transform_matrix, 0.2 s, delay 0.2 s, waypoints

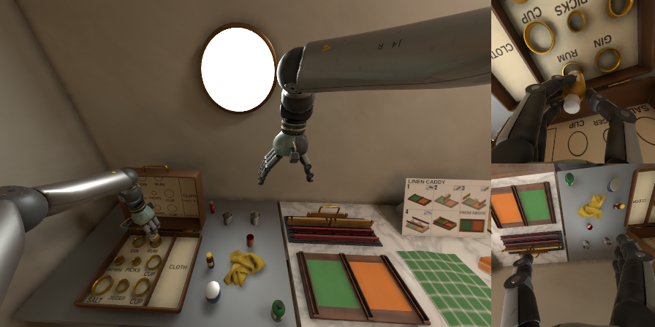R 553 -91 479, 0 0 -100, 0 100 0, 126, tips 0 -75 145, 23 74 147, 0 74 147, -23 74 147. L 594 478 109, 0 -3 -100, 40 92 -2, 32, tips 0 26 144, 23 -5 145, 0 -24 146, -23 -10 147. Base. Head 3 33. Camera 146 7 785, 84 5 -54, 6 -100 0
right matrix: -1.000 0.000 -0.002 0.553 0.000 1.000 -0.002 -0.091 0.002 -0.002 -1.000 0.479; gripper: 0.126; thumb: 0.000 -0.075 0.145; index: 0.023 0.074 0.147; middle: 0.000 0.074 0.147; ring: -0.023 0.074 0.147
left matrix: -0.915 0.403 0.002 0.594 0.403 0.915 -0.027 0.478 -0.013 -0.024 -1.000 0.109; gripper: 0.032; thumb: 0.000 0.026 0.144; index: 0.023 -0.005 0.145; middle: 0.000 -0.024 0.146; ring: -0.023 -0.010 0.147
base: 0.000 0.000 0.000
head: 0.058 0.569

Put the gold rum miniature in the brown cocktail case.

right matrix: -1.000 0.000 -0.001 0.553 0.000 1.000 -0.001 -0.091 0.001 -0.001 -1.000 0.479
left matrix: -0.915 0.403 0.002 0.587 0.403 0.915 -0.027 0.476 -0.013 -0.024 -1.000 0.107; gripper: 0.017; thumb: 0.000 -0.004 0.131; index: 0.023 0.003 0.141; middle: 0.000 -0.007 0.140; ring: -0.023 0.010 0.137
